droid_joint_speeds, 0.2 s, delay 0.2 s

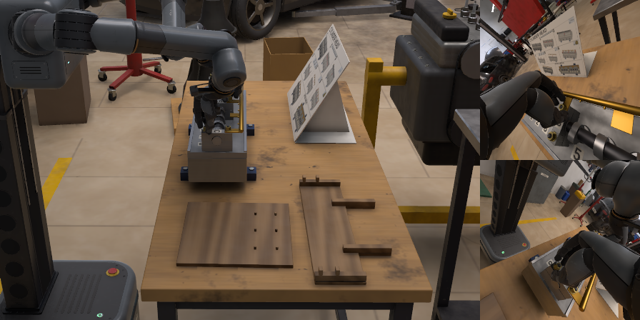R joints 89 77 -94 88 147 -80 -98, 522 -272 185, -2 6 -100, -42 90 7, 20, tips 17 28 123, 25 65 125, 6 65 125, -13 40 67. L joints 100 19 -94 87 74 -100 137, 579 -63 189, 5 5 -100, -64 -76 -7, 20, tips 17 -28 123, 25 -65 125, 6 -65 124, -13 -40 66. Torso joints 672. Base. Camera 618 -1826 865, 0 89 -45, 100 1 0

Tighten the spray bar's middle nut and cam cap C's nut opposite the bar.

[0.00, 0.06, 0.00, 0.07, 0.01, 0.09, 0.09, 0.89, 0.000, 0.010, 0.000, -0.003, -0.016, 0.000, 0.000, -0.010, 0.000, 0.000, 0.000, 0.000, 0.00, 0.04, -0.02, 0.08, -0.06, 0.06, -0.06, 0.88, 0.000, -0.010, 0.000, 0.000, 0.013, 0.000, 0.000, 0.010, 0.000, 0.000, 0.000, 0.000, 0.000, 0.000, 0.000, 0.00]
